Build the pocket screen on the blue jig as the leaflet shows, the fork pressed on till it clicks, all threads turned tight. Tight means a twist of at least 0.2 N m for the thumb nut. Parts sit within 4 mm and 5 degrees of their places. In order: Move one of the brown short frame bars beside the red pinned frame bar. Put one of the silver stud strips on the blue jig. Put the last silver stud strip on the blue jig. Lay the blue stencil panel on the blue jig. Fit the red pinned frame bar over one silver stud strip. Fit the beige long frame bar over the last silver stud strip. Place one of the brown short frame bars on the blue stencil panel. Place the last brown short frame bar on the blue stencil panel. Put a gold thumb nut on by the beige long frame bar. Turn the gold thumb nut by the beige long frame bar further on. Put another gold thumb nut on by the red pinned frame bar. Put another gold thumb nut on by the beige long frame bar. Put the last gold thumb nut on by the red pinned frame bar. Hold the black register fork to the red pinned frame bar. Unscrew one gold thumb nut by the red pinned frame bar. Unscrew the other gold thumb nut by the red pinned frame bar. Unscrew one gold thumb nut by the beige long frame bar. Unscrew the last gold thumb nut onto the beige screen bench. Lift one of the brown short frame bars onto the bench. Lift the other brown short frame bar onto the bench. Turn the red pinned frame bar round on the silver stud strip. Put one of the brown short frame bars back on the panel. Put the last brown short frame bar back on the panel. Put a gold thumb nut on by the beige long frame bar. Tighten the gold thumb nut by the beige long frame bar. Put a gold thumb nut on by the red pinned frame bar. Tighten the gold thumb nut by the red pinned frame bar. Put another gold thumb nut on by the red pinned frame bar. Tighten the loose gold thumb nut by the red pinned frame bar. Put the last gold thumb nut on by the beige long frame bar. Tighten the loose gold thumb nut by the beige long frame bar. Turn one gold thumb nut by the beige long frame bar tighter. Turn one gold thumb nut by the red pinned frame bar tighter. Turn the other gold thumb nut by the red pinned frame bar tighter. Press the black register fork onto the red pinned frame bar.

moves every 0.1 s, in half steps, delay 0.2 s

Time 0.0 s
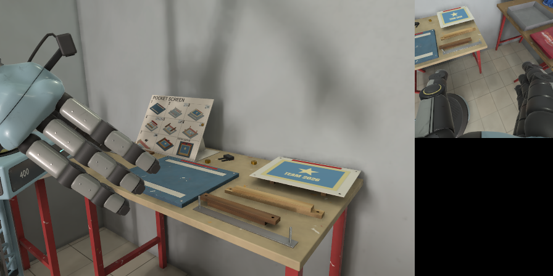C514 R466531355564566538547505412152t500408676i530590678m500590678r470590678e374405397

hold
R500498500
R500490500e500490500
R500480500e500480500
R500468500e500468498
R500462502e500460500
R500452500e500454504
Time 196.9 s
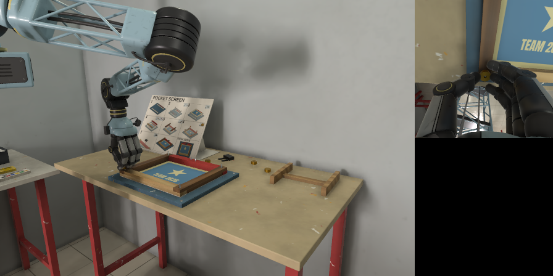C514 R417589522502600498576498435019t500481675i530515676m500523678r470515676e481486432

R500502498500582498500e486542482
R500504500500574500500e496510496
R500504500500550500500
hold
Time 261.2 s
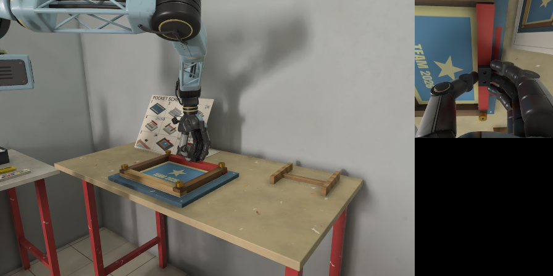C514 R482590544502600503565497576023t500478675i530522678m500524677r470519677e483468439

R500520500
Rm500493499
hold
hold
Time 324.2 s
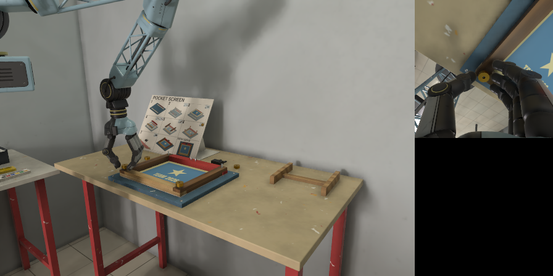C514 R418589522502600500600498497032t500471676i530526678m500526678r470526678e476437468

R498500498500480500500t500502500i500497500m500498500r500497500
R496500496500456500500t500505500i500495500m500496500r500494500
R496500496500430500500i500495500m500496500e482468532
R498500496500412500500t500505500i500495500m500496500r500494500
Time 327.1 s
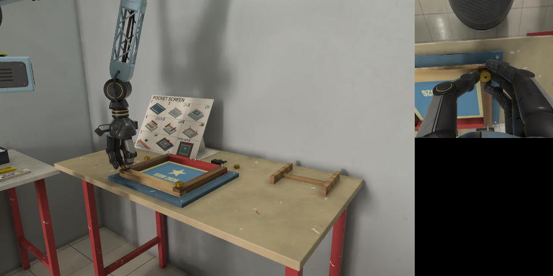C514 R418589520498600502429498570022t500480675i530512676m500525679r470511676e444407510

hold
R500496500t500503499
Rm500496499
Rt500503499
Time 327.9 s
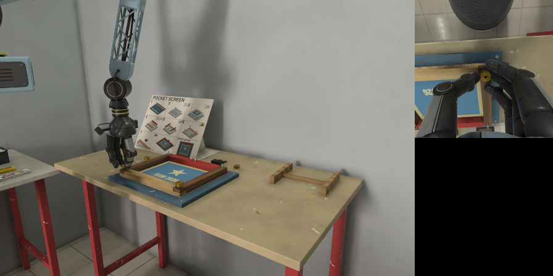C514 R418588520498600502429498570021t500481675i530512676m500525679r470511676e443406510

R498476500t500504498
R498480498
R500488498m500494498
hold
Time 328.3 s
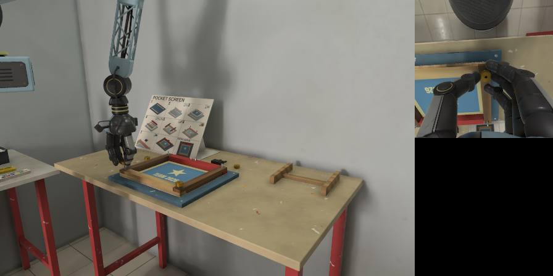C514 R418585521498600502429498570020t500482675i530512676m500525679r470511676e441403509

Rt500503499m500493498
hold
hold
R487490492500506500500m500493498e506494487
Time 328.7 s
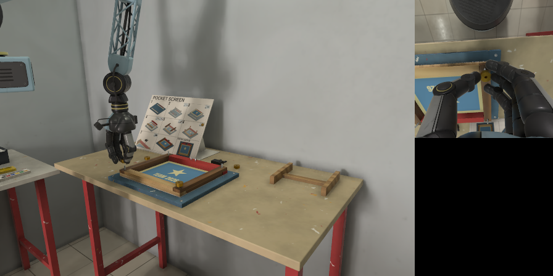C514 R418584520498600502429498570020t500482674i530512676m500525679r470511676e440401509

R470484482500514500500e515494476
R443486467500532500500m500492498e543512457
R420494460500548500500e564540453
R412500492500552500500e549550480
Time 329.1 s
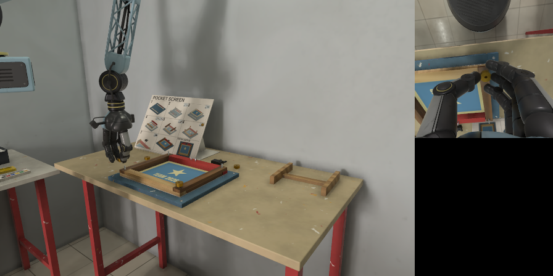C514 R414582518499600502434498575020t500482674i530512676m500525679r470511676e441400507

R419500539502544500500m500492498e512540521
R444502586500528500500t500504499e467514559
R473506608
R492526600m500492498
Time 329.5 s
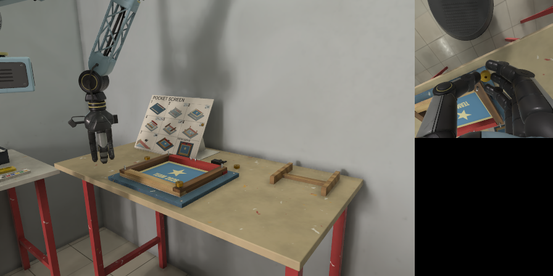C514 R398581520500600502462498593020t500482675i530512676m500525679r470511676e449408504

R497546574
R499560542m500491498
R502560518e528572517
R502554504m500491497e536568504
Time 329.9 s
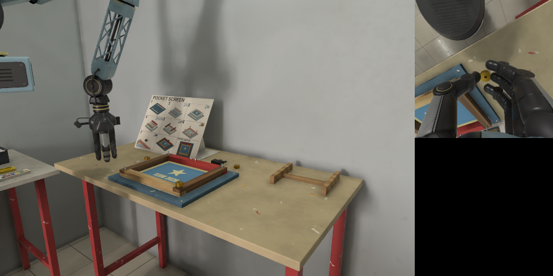C514 R396588538500600501464499593020t500481675i530512676m500524679r470511676e439411519

R500542498e530554500
R500524498502500500500t500505498e516530500
R500508500
Rt500506498
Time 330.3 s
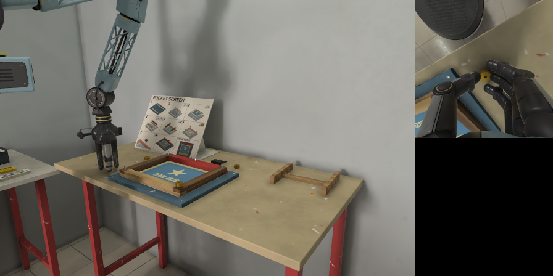C514 R396598539499600501464498593019t500481675i530512676m500524679r470511676e443424522

hold
hold
R498502500
R498506500t500506498
R498508500
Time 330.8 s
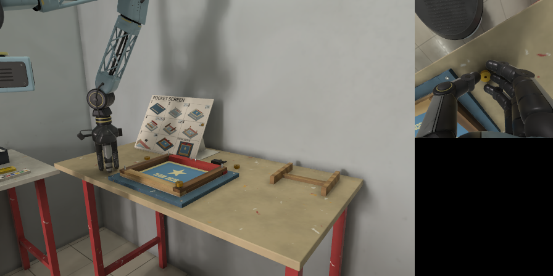C514 R396599539499600502464498593019t500481675i530512676m500524679r470511676e444425522

R500508500
R500506500
R500506500t500506498
R500508500
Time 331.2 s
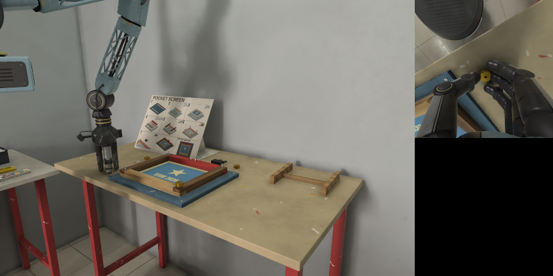C514 R396600539499600502464498593019t500481675i530512676m500524679r470511676e444427522

R500500500
Rt500507497
R500500500
hold
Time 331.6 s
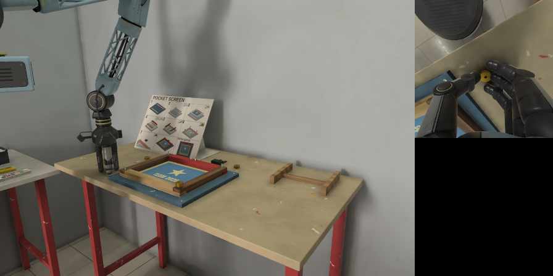C514 R396600539499600502464498593019t500482675i530512676m500524679r470511676e445427522

hold
hold
Rt500505498i500502500m500492497r500502500
Rt500500498i500505500m500496497r500505500
Rt500495499i500512501m500500497r500513501
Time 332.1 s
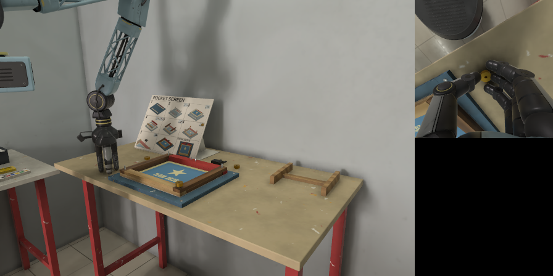C514 R396600539499600502464498593019t500482674i530512676m500525679r470511676e444427522

Rt500492500i500512502m500501498r500513502
Rt500490501i500510502m500502499r500511502
Rt500492501i500506501m500504500
Rt500495502m500504502
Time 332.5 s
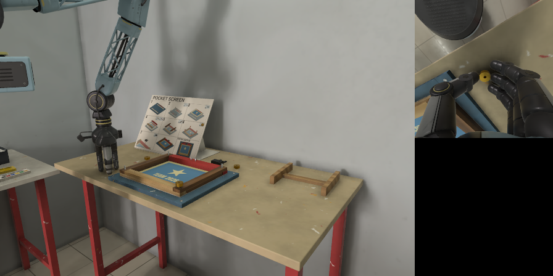C514 R396600539499600502464498593027t500476674i530524677m500525676r470524678e444427522

Rr500502500
Rm500500501
hold
Rm500498500
Rt500499500
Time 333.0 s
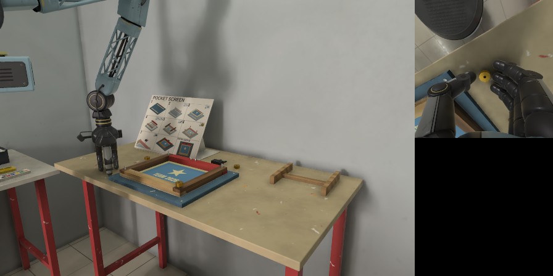C514 R396600539499600502464498593034t500471676i530527678m500529678r470527678e444427522

R500490498
R500472498
R507448495502508500500
R516428488502528498500e506430452
R529428477504548496500e528442429
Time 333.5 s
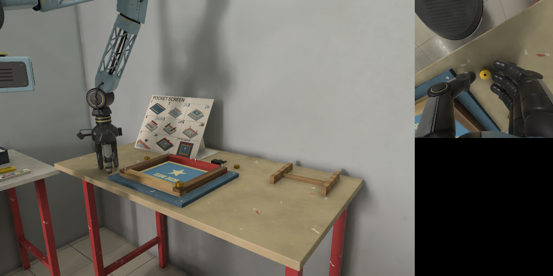C514 R396597539499600502465498593034t500470676i530527678m500527678r470527678e443424522

R534448470509562495500e554476416
R536468466511570493500e571510410
R538484466513574491500e581538409
R540492466515578490500e579554411
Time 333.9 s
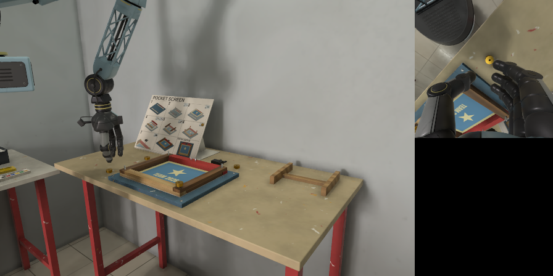C514 R401584534504600506498494600034t500470676i530527678m500527678r470528678e448414509

R538498464520580488500e577570412
R536500464523584489500e573580412
R536502468525584491500e567586413
R536502468527586491500r500499500e558592416
